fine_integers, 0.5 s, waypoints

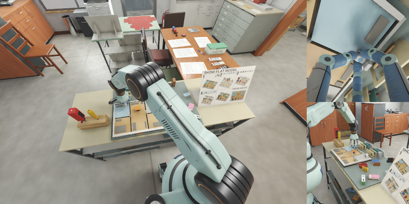R 526 339 64, 4 0 -100, 100 1 4, 11, tips 0 -11 145, 13 6 147, -14 7 146. Base. Camera 39 198 774, 55 -9 -83, -17 -99 0
52617,33942,6352,21858,22171,405,1094,0,-1069,14532,1310,631,14663,-1352,689,14643,0,0,0

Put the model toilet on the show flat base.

52477,33850,5198,21834,21952,745,0,0,-970,14433,-186,425,13966,146,481,13943,-5,-8,0
